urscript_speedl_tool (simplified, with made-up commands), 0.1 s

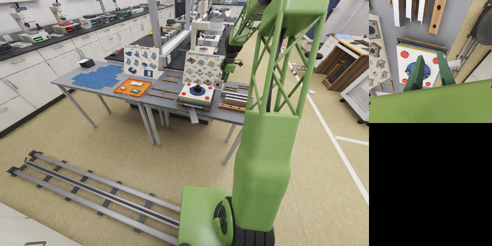R 282 470 814, -1 100 0, 18 0 -98, 29. Base. Head 5 49. Camera 704, 0 75 66, 100 0 0

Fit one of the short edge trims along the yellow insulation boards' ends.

speedl(in_tool([0.297, -0.004, 0.027, 0.02, 0.01, 0.61]), a=5)
rq_move(183)
set_base([0.000, 0.000, 0.00])
set_head([0.00, 0.00])
